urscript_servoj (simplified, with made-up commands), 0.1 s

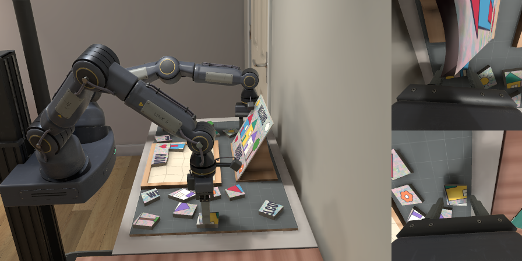R joints 18 40 -2 83 -22 53 -6, 518 -379 46, 0 0 -100, 0 -100 0, 66. L joints 0 80 12 19 -32 83 -92, 702 179 30, -1 0 -100, -99 15 1, 52. Torso joints 507. Base. Camera 535 -1330 697, -3 92 -39, 100 1 -6
right: servoj([0.3055, 0.6971, -0.0366, 1.4405, -0.3836, 0.9181, -0.1082])
right: rq_move(102)
left: servoj([-0.0079, 1.3978, 0.2079, 0.3392, -0.5576, 1.4507, -1.5987])
left: rq_move(135)
set_torso([0.507])
set_base([0.000, 0.000, 0.0000])

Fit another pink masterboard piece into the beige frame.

left: servoj([-0.0104, 1.3798, 0.2078, 0.3530, -0.5562, 1.4564, -1.5951])
left: rq_move(141)
set_base([0.000, 0.000, 0.0001])
